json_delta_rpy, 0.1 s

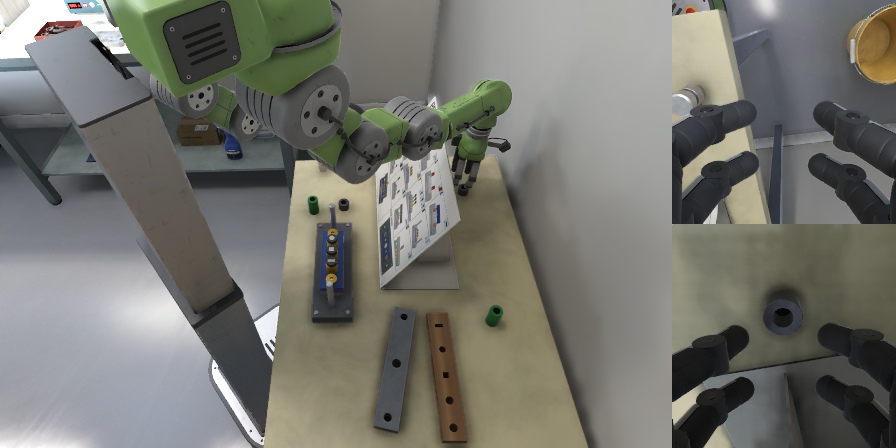R 613 -136 65, -7 6 -100, -77 -64 1, 40, tips 18 -28 147, 18 28 147, -18 28 147, -18 -28 147. L 452 277 149, 0 0 -100, 75 66 0, 33, tips 19 25 147, 18 -24 146, -18 -24 147, -18 24 146. Base. Camera -167 -625 927, 37 52 -77, 78 -63 -5

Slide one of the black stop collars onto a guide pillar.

{"right": {"position": {"x": -0.1, "y": -0.4, "z": -1.9}}}
